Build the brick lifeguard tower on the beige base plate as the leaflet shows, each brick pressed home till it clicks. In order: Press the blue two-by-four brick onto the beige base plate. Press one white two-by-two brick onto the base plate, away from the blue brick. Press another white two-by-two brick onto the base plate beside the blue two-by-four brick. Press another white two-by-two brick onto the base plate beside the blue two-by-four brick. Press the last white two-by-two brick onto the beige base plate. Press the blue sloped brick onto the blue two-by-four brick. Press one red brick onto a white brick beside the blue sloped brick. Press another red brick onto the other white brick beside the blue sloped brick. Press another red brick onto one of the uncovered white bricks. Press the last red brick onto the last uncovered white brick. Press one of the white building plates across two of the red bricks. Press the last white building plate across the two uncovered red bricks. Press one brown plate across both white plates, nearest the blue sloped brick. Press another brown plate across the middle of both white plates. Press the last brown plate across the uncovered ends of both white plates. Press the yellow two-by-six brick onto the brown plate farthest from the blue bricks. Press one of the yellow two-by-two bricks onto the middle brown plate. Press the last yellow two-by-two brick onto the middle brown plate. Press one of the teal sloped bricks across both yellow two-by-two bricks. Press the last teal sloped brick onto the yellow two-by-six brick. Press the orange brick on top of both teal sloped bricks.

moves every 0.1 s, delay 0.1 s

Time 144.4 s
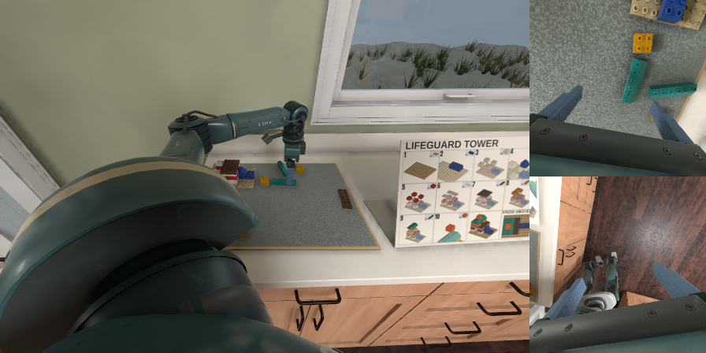C538 R610509217500600499554499416110e576479156 L530602389501600501509499600110e462549354 E557537

L564505481500501500500
L564509482500501500500
L563514482
L559516483500501499500
L552515485500502499500
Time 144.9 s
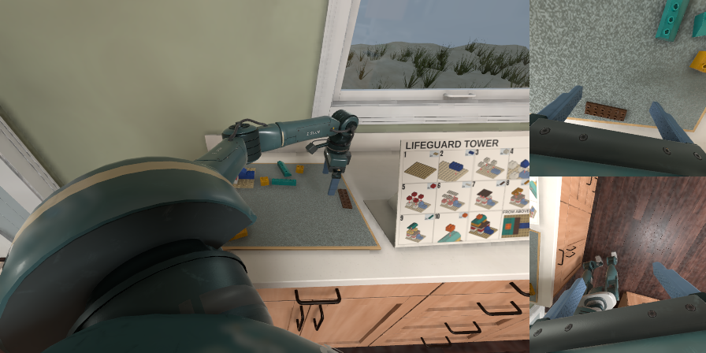C538 R610509217500600499554499416110e575479156 L563607379501600500511500599110e492554352 E557537

L535511490
L519507495
L507503499
hold
L500500500
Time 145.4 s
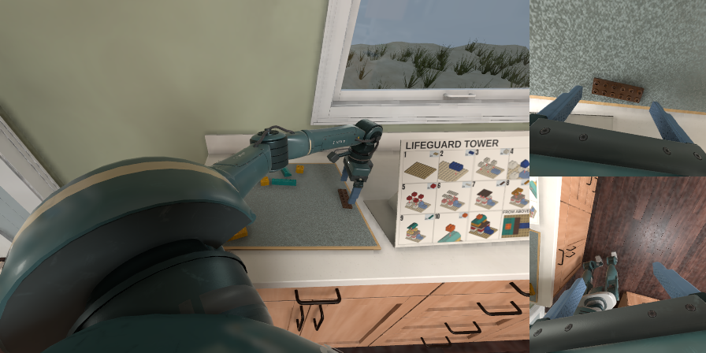C538 R610509217500600499554499416110e576479156 L573610376501600500512500599110e502555348 E557537

hold
L500501500
L500506500
L500512500
L500515500
L500514500
L500512500
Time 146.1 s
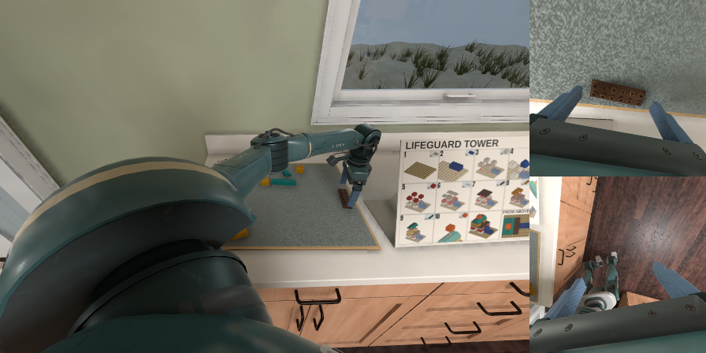C538 R610509217500600499554499416110e576479156 L573615376501600500512500599110e503557348 E557537

L500510500
L500508500
L500506500
hold
hold
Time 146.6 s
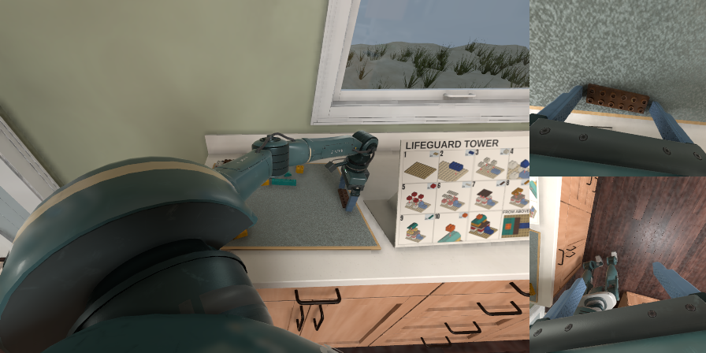C538 R610509217500600499554499416110e576479156 L573619376501600500512500599110e503559347 E557537

L500500500500500500460
L500500500500500500460
L500500500500500500460
L500500500500500500460
L500500500500500500490
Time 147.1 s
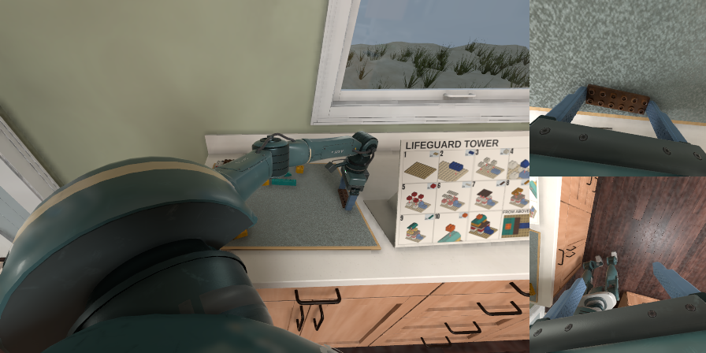C538 R610509217500600499554499416110e576479156 L573620376501600500512500599095e503559347 E557537

L500500500500500500490
L500500500500500500490
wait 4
L497498500500502500500
L491495502500506500500
L479492506500515500500
L467489509500524500500
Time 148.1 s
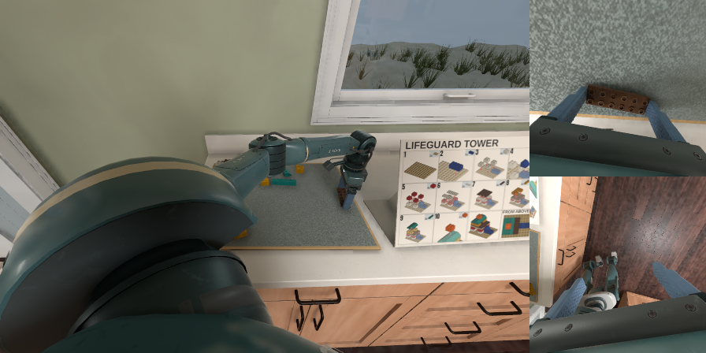C538 R610509217500600499554500416110e575479156 L569618377501600500522499597095e498558349 E557537

L459487511499530500500
L455486512499533500500
L453486513499535501500
L453487513499535501500
L453487513499535500500
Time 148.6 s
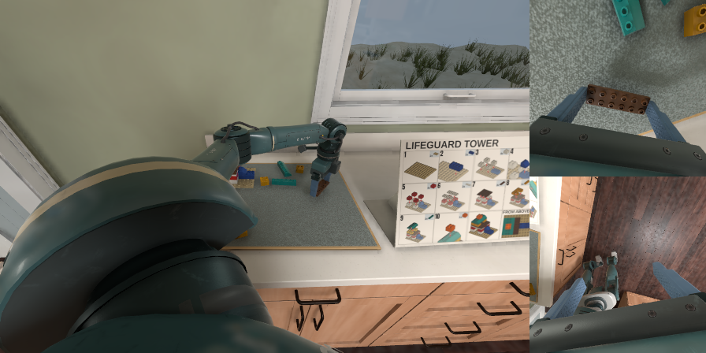C538 R610509217500600499554500416110e576479156 L548611383501600500569500572095e480555354 E557537

L453487513499535500500
L453487513500535500500
L454487513500535500500
L453490513500535501500
L453494513499535501500
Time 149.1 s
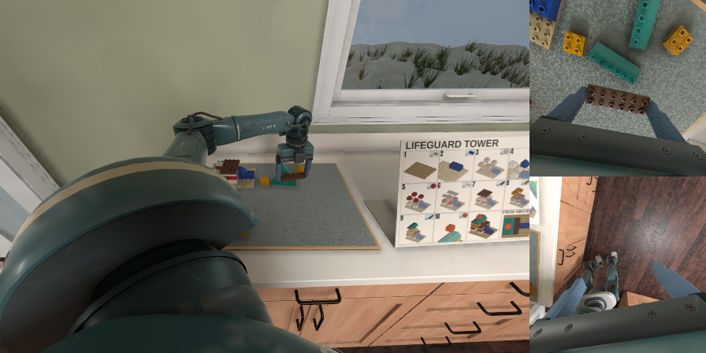C538 R610509217500600499554500416110e576479156 L521604391500600500599500511095e456548353 E557537

L453497513499536500500
L453499513500535500500
L453500513500535500500
L453500512500535500500
L453499513500535500500
